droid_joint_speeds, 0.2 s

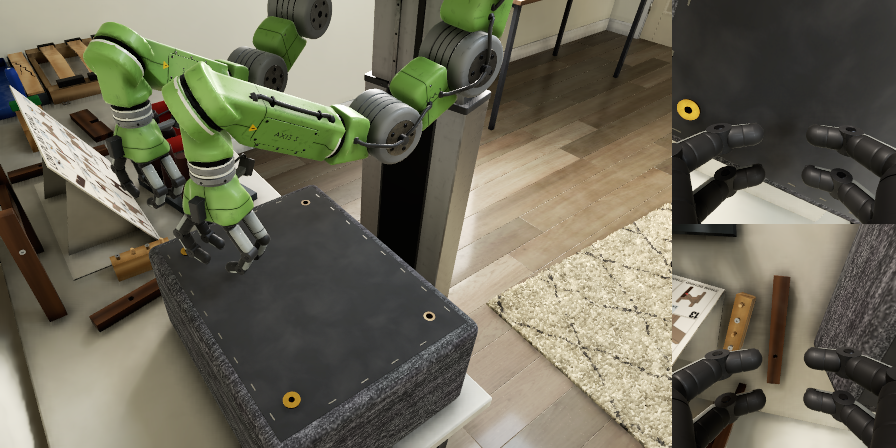R joints -6 1 46 74 104 165 17, 522 -153 219, 4 0 -100, -7 100 0, 30, tips 18 -23 131, 18 23 130, -18 23 131, -18 -23 131. L joints -15 10 41 68 109 159 51, 544 78 225, 5 1 -100, -28 96 0, 31, tips 18 24 131, 18 -23 131, -18 -23 131, -18 23 131. Torso joints 757. Base. Camera 845 559 744, -58 -51 -64, -65 76 0

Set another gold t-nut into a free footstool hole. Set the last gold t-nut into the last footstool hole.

[0.30, -0.32, 0.30, -0.01, 0.01, -0.01, -0.43, 0.76, 0.000, 0.000, 0.000, 0.000, 0.000, 0.000, 0.000, 0.000, 0.000, 0.000, 0.000, 0.000, -0.52, -0.06, 0.03, 0.06, -0.20, 0.19, 0.31, 0.76, 0.000, 0.000, 0.000, 0.000, 0.000, 0.000, 0.000, 0.000, 0.000, 0.000, 0.000, 0.000, 0.000, 0.000, 0.000, 0.00]
